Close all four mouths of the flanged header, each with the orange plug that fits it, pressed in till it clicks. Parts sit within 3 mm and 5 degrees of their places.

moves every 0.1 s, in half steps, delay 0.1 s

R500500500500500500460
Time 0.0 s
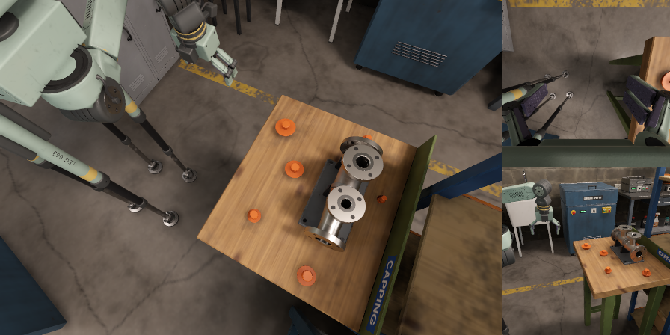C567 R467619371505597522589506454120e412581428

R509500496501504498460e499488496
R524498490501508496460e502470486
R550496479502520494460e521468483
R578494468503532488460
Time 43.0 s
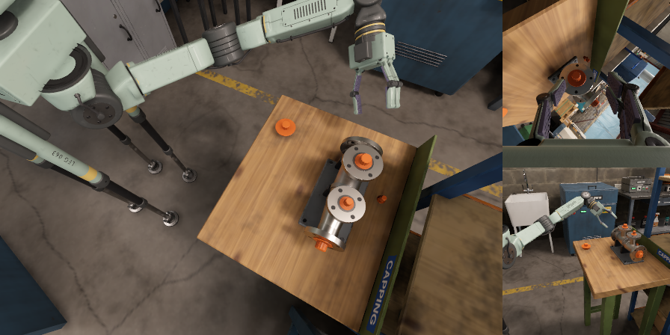C567 R569619338509548413563429467070e476615389

done
